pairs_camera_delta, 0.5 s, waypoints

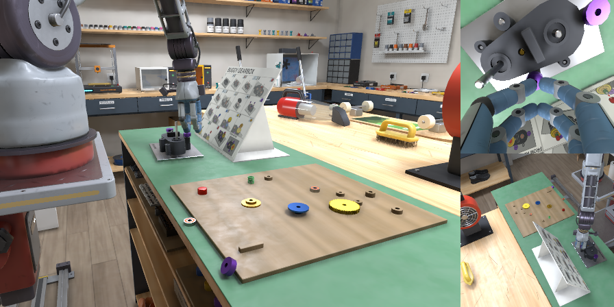R -121 -81 1069, 8 95 29, 11 -29 95, 1, tips 18 -7 143, 18 10 147, -18 6 146, -18 -6 146. Base. Camera 289, 0 -96 -27

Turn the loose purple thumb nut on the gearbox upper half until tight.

position x=-7 y=-4 z=+13 rotation rx=+0.1 ry=-58.6 rz=-16.4 grip=+14 thumb thumb_x=+0 thumb_y=-7 thumb_z=+3 index index_x=+0 index_y=+5 index_z=+0 middle middle_x=+0 middle_y=+10 middle_z=+0 ring ring_x=+0 ring_y=-9 ring_z=+0 | base forward=+0 left=+0 turn_left=+0.0
